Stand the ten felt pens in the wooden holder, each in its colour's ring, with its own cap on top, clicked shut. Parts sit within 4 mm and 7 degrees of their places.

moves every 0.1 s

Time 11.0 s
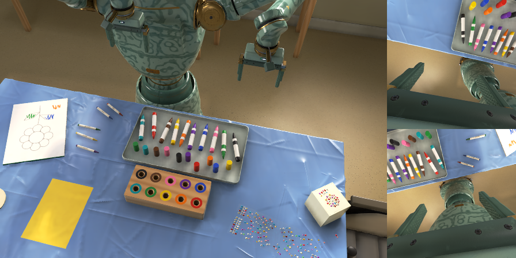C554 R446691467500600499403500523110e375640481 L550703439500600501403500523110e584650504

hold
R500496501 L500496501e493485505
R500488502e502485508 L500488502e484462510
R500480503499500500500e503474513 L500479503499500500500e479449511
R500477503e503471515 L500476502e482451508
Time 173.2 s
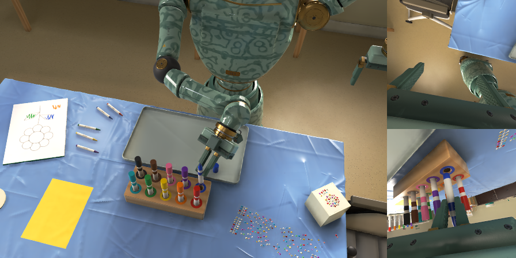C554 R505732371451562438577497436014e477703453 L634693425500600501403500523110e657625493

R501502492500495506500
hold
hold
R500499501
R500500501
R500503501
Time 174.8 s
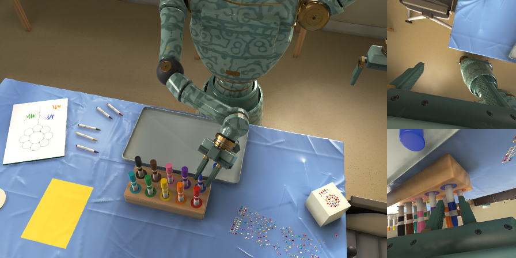C554 R505743370451560437579500438030e479706454 L634693425500600501403500523110e658625493

hold
hold
hold
hold
hold
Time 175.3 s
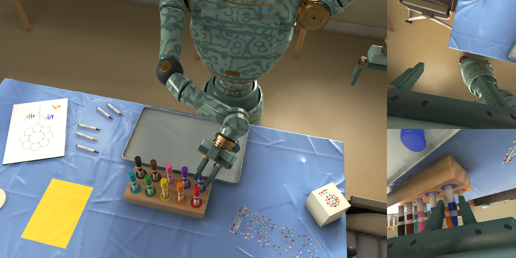C554 R505743370451560437579500438030e479706454 L634693425500600501403500523110e658625493

R507491509498505496500e502498499
R514482518496509492500
R521474527495512490500
R522473530493516487500
R515481520485524479500
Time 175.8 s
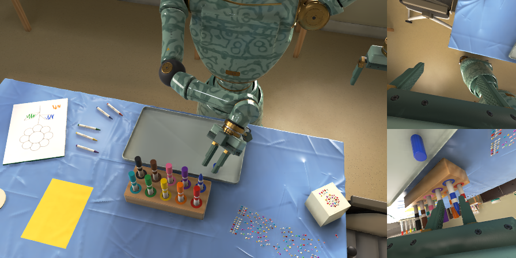C554 R512735380450562440567484427030e482709455 L634693425500600501403500523110e658625493

R506492508477532471500
R500498501472536467500
R500499500471537467500
R500499501471537467500
R500499501471537467500e513513509
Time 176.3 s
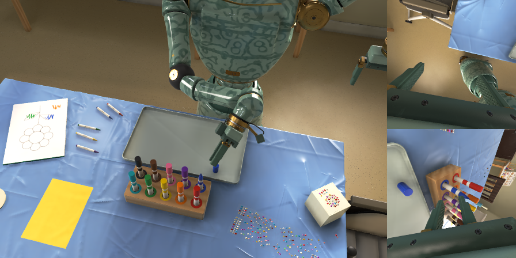C554 R514733381449563442492429430030e489718460 L634693425500600501403500523110e658625493

R500499500471536467500
R500499500471536467500
R500500501470536466500
R500501502473535467500
R502507505484525473500e510509509
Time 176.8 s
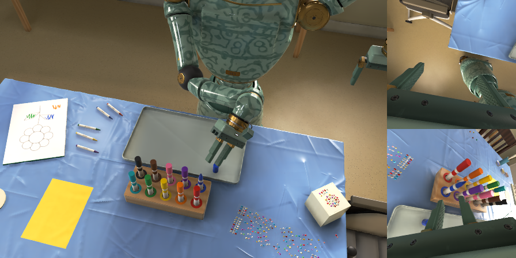C554 R514733382449564442422437498030e497724465 L634693425500600501403500523110e657625493

R504514509495513479500
R504517511500507481500
R505518512501506481500e496511508
R505517511502505481500e494510507
R505517511502505482500e495511509
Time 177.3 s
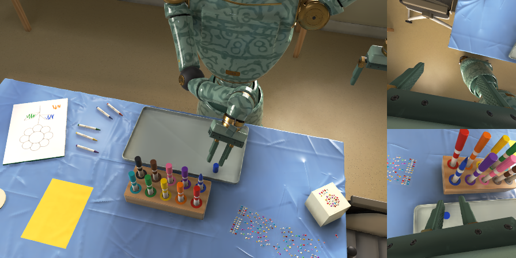C554 R516741387466578447406469515030e497729470 L634693425500600501403500523110e658625493

R505518511501506481500e492511509
R505518510501506482500e490511509
R503516508501505484500e492511509
R502513506501503487500e495510508
R501507503501502492500
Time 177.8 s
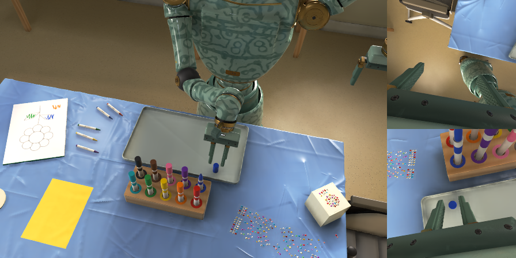C554 R518750391486586451403497524030e493735474 L634693425500600501403500523110e658625493

hold
R501499501
R500500501500500500500
R500501501
R500509500
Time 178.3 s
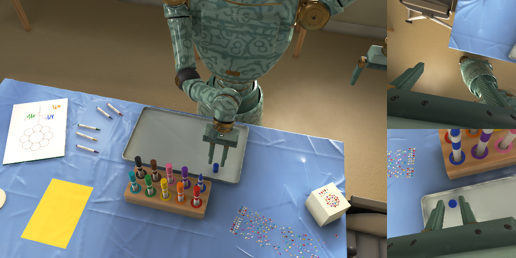C554 R518751391488587451403500524030e493736475 L634693425500600501403500523110e658625493

R500518500
R499520500
R499516500
R500509501
hold
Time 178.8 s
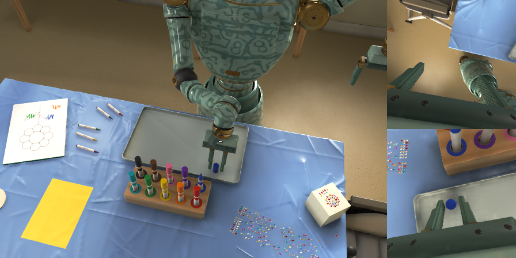C554 R518759391488587452403500524030e491738477 L634693425500600501403500523110e658625493

hold
R500499500500500500470
hold
hold
hold
R500497500
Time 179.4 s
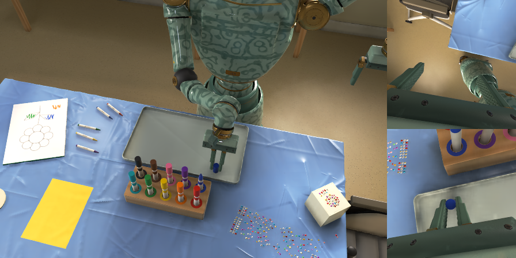C554 R518759391488587452403500524018e491738477 L634693425500600501403500523110e658625493

R499489499
R498478498
R497469495e505489490
R494464491e504485485
R492462487e498480480
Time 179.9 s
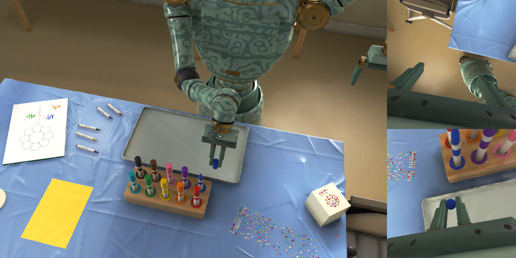C554 R517747389488587451403500524018e493733472 L634693425500600501403500523110e658625493

R490463485e495478479
R488465482e496476480
R488467481e498475481
R487468479
R486470477
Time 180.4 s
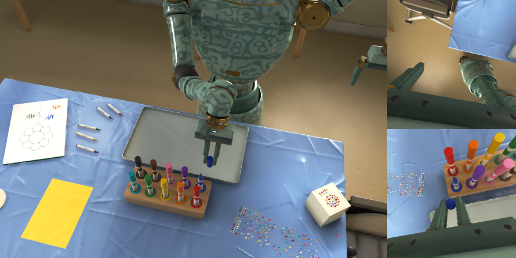C554 R511730379488587452403500524018e491720462 L634693425500600501403500523110e658625493

R486475477
R486480479
R489491484
R492500489
hold
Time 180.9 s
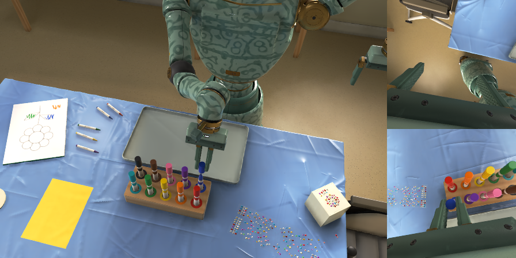C554 R505722370488587452403500524018e488709456 L634693425500600501403500523110e658625493

hold
hold
hold
R500500500
hold
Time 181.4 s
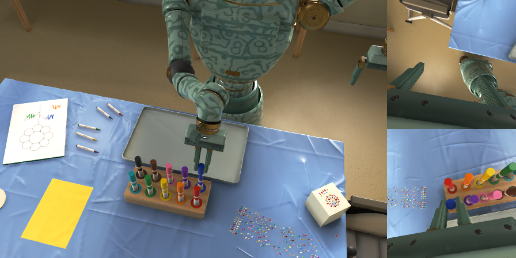C554 R505723369488587452403500524018e488709456 L634693425500600501403500523110e658625493

R500503500
R500510501
R500516501
R500519500
R500518500
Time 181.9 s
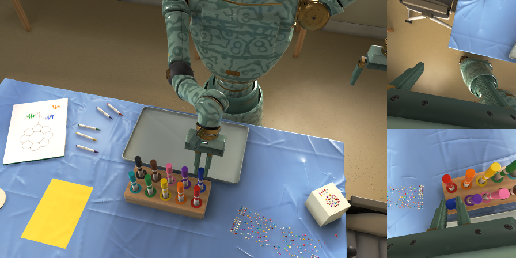C554 R505730369488587452403500524018e487712457 L634693425500600501403500523110e658625493

R500517501
R500517501501500499500
R500519501502500499500
R500524500504500499500
R499525500
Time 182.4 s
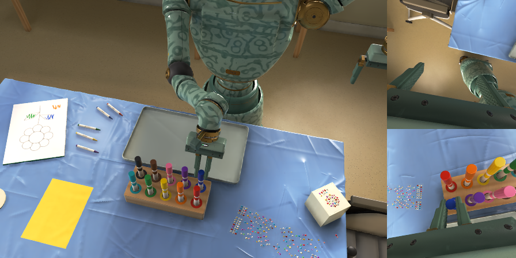C554 R505733369488586451403500524018e487714458 L634693426500600500403500523110e658624493

R499518500504500499500
R499502500502500499500e498499499
R499494499501500500500e498496497
R499492500
hold
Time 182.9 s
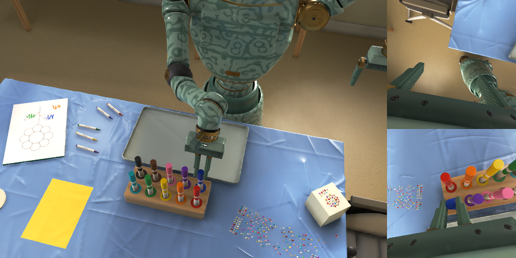C554 R505731369488587452403500524018e486714457 L634693425500600501403500523110e657625493

hold
hold
R500500500
hold
hold
R500502500
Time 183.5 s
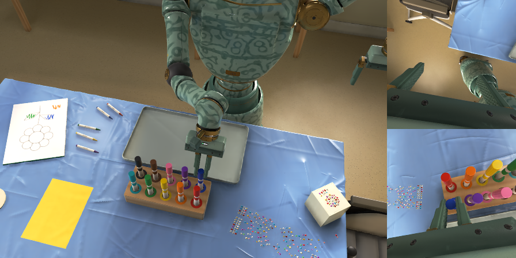C554 R505731369488586451403500524018e486713457 L634693425500600501403500523110e658625493

R500505500500500500515
R500506500
hold
R501494504
R502483510
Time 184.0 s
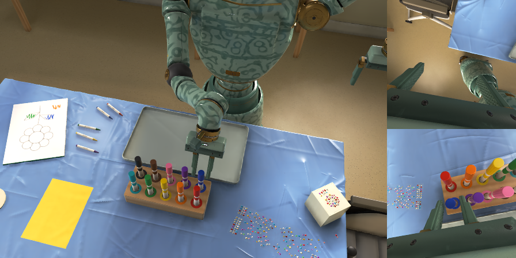C554 R505731370488586451403500524033e486714458 L634693425500600501403500523110e658625493

R504472517
R505464521500500499537e508498500
R505459523e503493497
R505458524500500500540e501489494
R505462522501500501540e502488494
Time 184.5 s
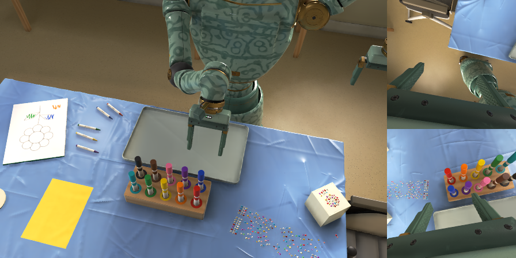C554 R507712381488586451403501524096e488713457 L634693425500600501403500523110e658625493

R505468518e505488495
R503478512e505492497
R501490506
hold
R500500500500500500500
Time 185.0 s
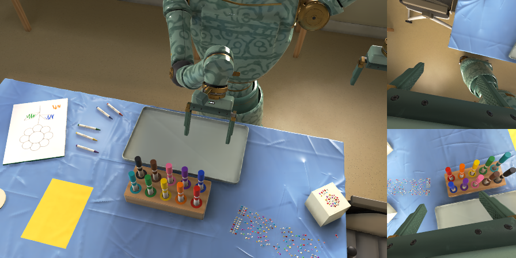C554 R509705385488587451403500524110e490710456 L634693425500600501403500523110e657625493

hold
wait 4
R500499501
hold
hold
hold
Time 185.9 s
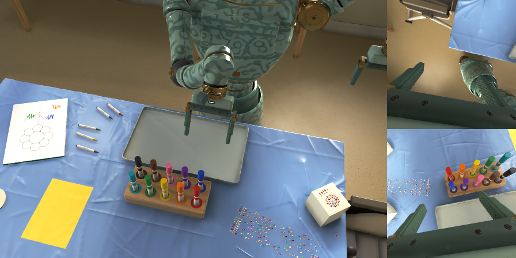C554 R509705385488586451403500524110e490710456 L634693425500600501403500523110e657625493

hold
hold
hold
hold
hold
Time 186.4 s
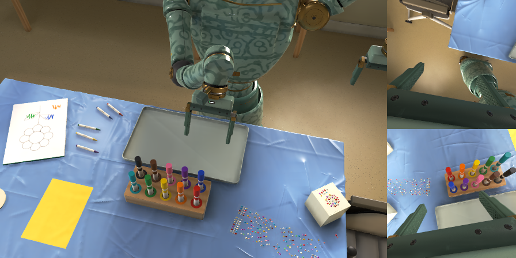C554 R509705385488586451403500524110e490710456 L634693425500600501403500523110e657625493

done
